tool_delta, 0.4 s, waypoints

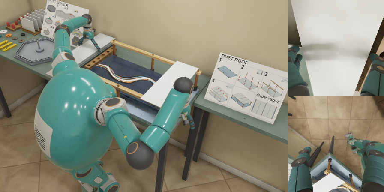R 165 864 791, 0 100 0, -96 0 -29, 126, tips 0 -75 146, 12 74 147, -12 74 147. L -374 1098 1811, 0 100 0, 85 0 -52, 126, tips 0 92 134, 12 -92 134, -12 -91 135. Base. Camera 2000, 2 65 76, 100 -3 0

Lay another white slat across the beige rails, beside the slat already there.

R499499500i500500500m500499500 L501501502499500501499t500499501i500503503m500502502 B500500500
